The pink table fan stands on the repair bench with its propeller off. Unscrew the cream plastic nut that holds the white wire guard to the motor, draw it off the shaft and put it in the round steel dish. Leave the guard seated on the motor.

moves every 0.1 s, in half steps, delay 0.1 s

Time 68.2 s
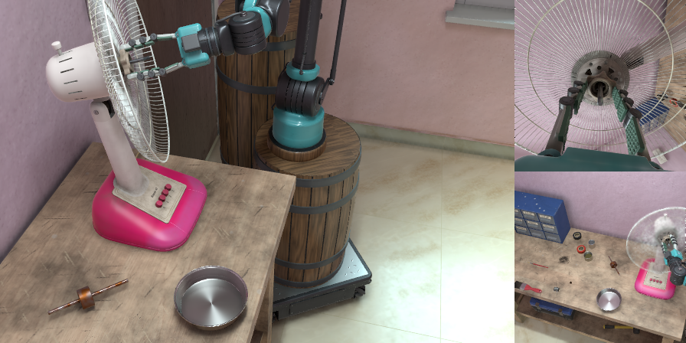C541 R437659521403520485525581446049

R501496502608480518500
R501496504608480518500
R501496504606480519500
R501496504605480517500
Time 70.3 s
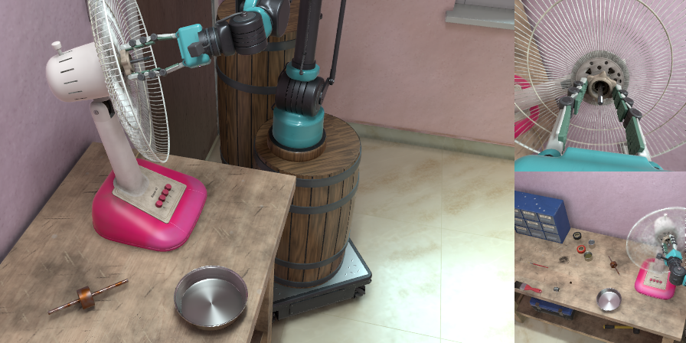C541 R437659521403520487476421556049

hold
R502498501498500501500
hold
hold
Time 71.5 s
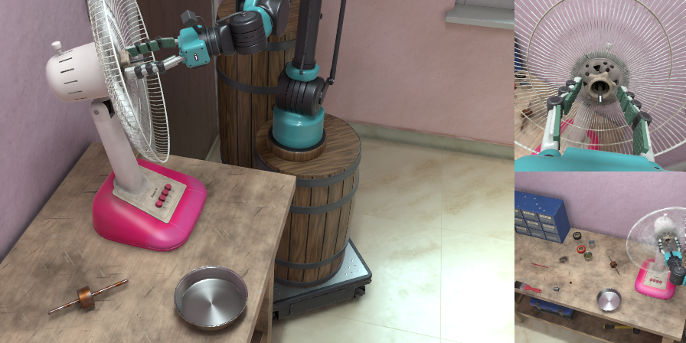C541 R437659521403520486489515598070

R502498501395522483500
R502498501393522484500
R501496502393522484500
R501496502393520484500
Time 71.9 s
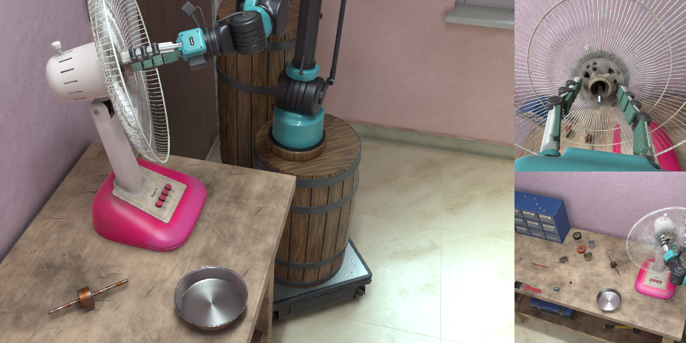C541 R437659521403520486507575565070

R501498504393520484500
R503498503395522483500
R502498501395522483500
R500496500395522483500
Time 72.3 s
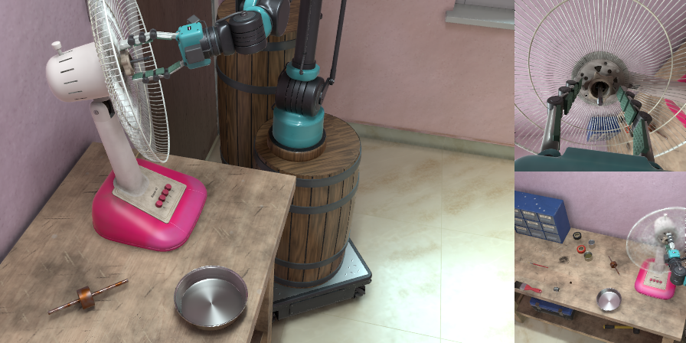C541 R437659521403520486522595479070

R501496502393522484500
R501498502393522484500
R503498503395520483500
R501498504395520483500
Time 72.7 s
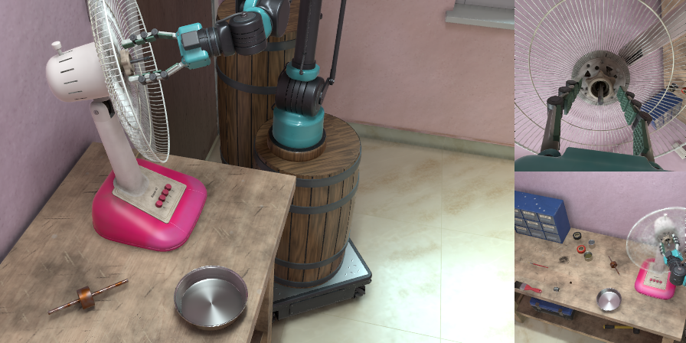C541 R437659521403519486522555419070

R501496502393522484500
R501496502393522484500
R502498501395522483500
R503498503395522483500
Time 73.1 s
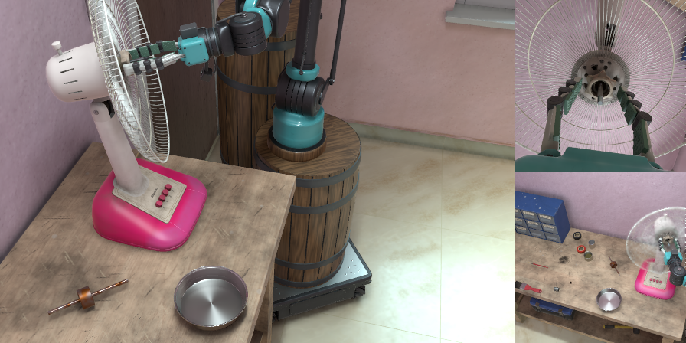C541 R437659521403519487507467406070

R501498502399520484500
R501498502409518488500
R501496502433514491500
R502496501469506495500
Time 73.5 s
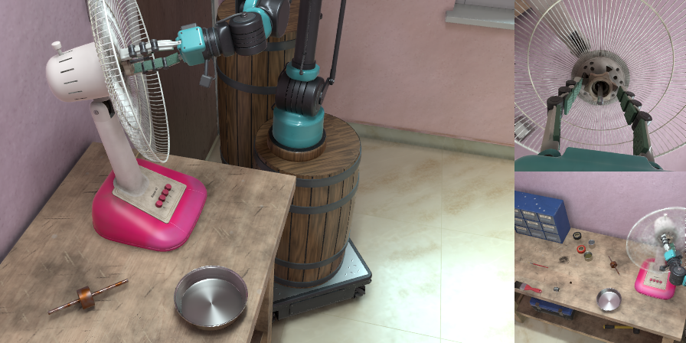C541 R437659521403519487490413451070

hold
hold
hold
R501498504501500502460
R501498504501500502460
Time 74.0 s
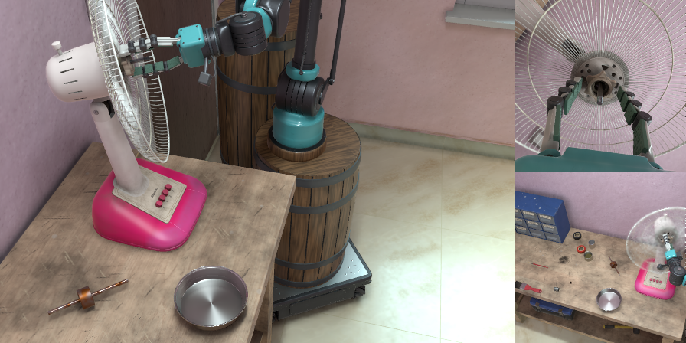C541 R437659521403520487488410458070

R501498502500500500460
hold
hold
R503496503500500500460
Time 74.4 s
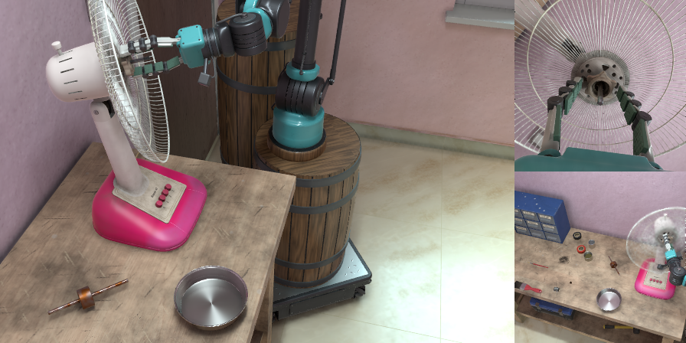C541 R437659521403519487488410458067

R502496501500500500460
R501496504500500500490
R501496504500500500490
R501496504500500500490
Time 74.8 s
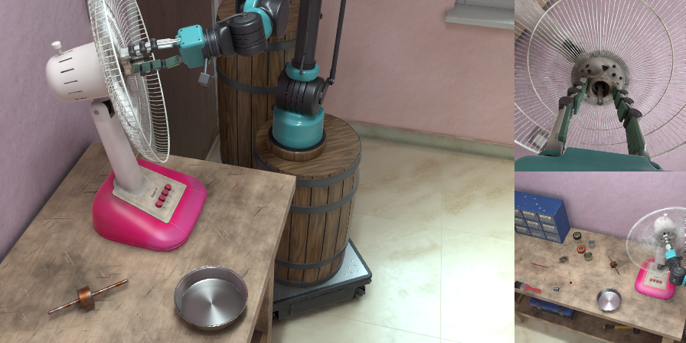C541 R437659521403519487488410458049

R501496504518496503500
R503496503551490510500
R503496503581484513500
R503496503598480515500
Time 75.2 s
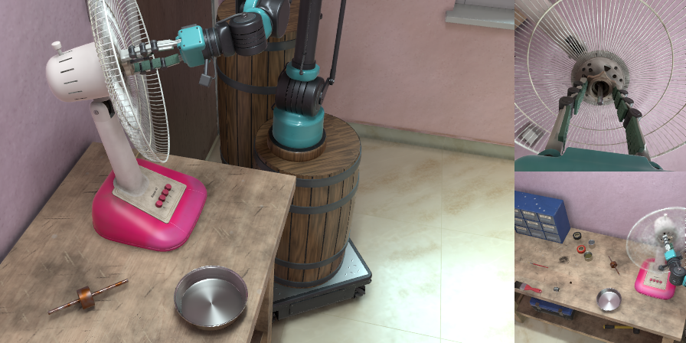C541 R437659521403519487494424436049

R503496503603480517500
R503496503605480517500
R503496503607480516500
R503496503607480516500
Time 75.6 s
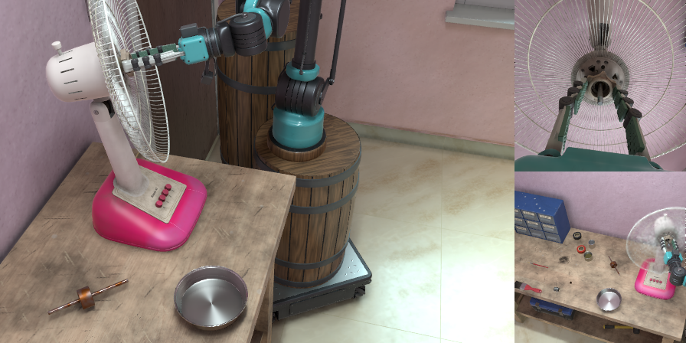C541 R437659521403519486511482402049

R503496503607480516500
R503496503607480516500
R503496503605480517500
R503496503605480517500
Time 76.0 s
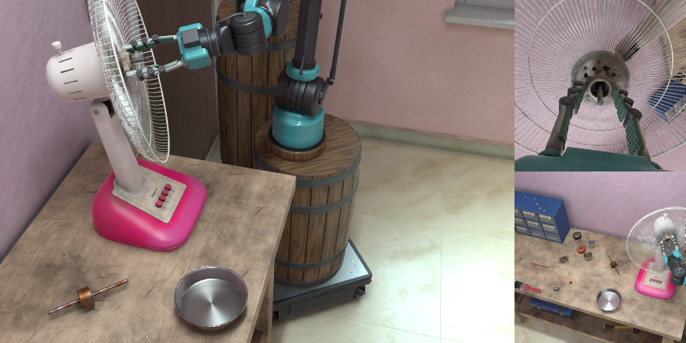C541 R437659521403519485524567430049

R503496503607480516500
R503496503608480518500
R503496503608480518500
R503496503607480516500
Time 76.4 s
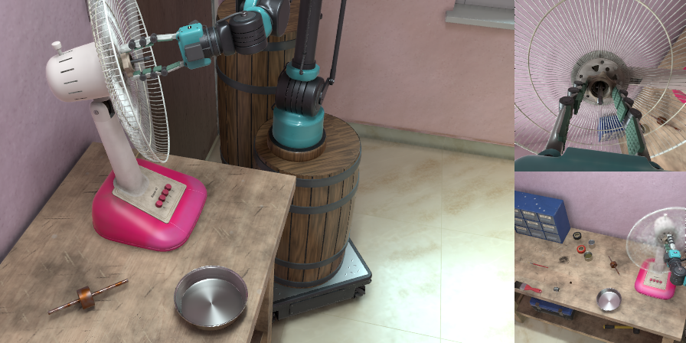C541 R437659521403520485521598495049

R503496503605480517500
R503496503605480517500
R503496503608480518500
R503496503608480518500
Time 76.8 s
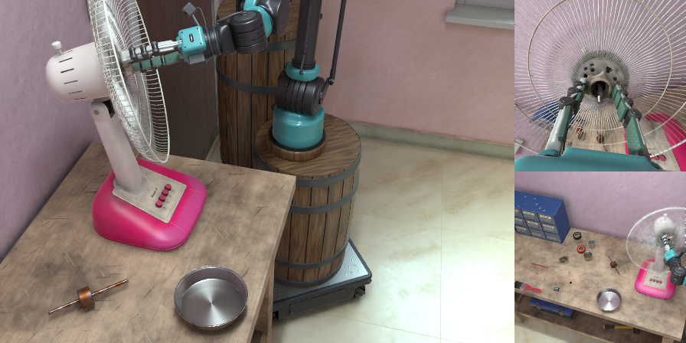C541 R437659521403520486502565576049

R503496503605480517500
R503496503605480517500
R503496503608480518500
R503496503608480518500
